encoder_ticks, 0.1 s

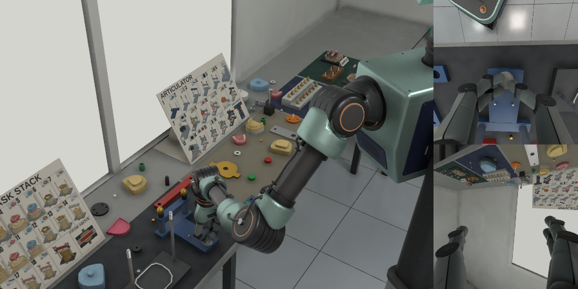R joints -30 9 138 0 -32 -89, 473 -246 1135, 97 4 -24, -7 99 -12, 126, tips 0 -75 146, 12 74 147, -12 74 147. L joints -15 39 95 38 -78 -60, 341 439 849, 1 0 -100, -45 89 0, 4, tips 0 11 145, 12 -10 146, -12 -10 146. Torso joints 868. Base. Camera -687 860 2019, 74 -32 -59, -40 -92 0
1708,2146,3613,2044,1688,1034,126,0,-75,146,12,74,147,-12,74,147,1877,2489,3127,2482,1157,1366,4,0,11,145,12,-10,146,-12,-10,146,868,0,0,2048

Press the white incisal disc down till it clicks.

1712,2136,3612,2050,1683,1019,126,0,-75,146,12,74,147,-12,74,147,1890,2468,3096,2466,1161,1347,4,0,11,145,12,-10,147,-12,-10,147,867,0,0,2048
